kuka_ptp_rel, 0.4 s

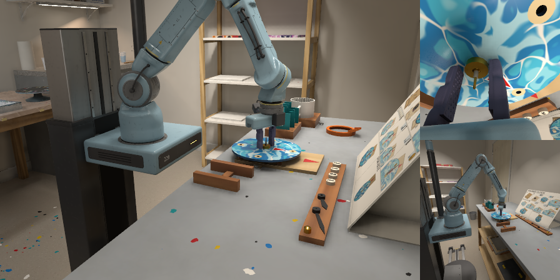R joints -17 34 -19 118 12 35 7, 502 21 47, 1 0 -100, 54 84 0, 33. Torso joints 524. Base. Camera 766 -926 364, -42 86 -30, 90 43 -1

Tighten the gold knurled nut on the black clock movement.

PTP_REL {A1 6.53, A2 -1.52, A3 8.80, A4 1.60, A5 -8.58, A6 -2.58, A7 -21.49}
